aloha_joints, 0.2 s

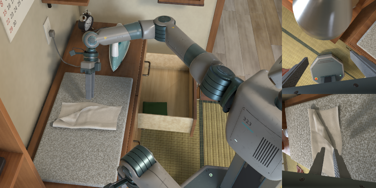R joints 114 110 -111 90 -65 77 -151, 377 -689 886, 40 42 -82, -66 -49 -57, 25. L joints 99 1 -78 84 -82 103 -95, 559 -110 1048, 0 0 -100, 0 -100 0, 128. Torso joints 643. Camera 803 185 2029, -41 -49 -77, -78 63 2
[1.724, 0.020, -1.366, 1.467, -1.437, 1.791, -1.664, 1.00, 1.987, 1.927, -1.943, 1.565, -1.143, 1.343, -2.636, 0.19, 0.643]

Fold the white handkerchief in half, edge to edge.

[1.724, 0.020, -1.366, 1.467, -1.438, 1.790, -1.663, 1.00, 1.953, 1.927, -1.884, 1.648, -1.249, 1.329, -2.351, 0.19, 0.643]
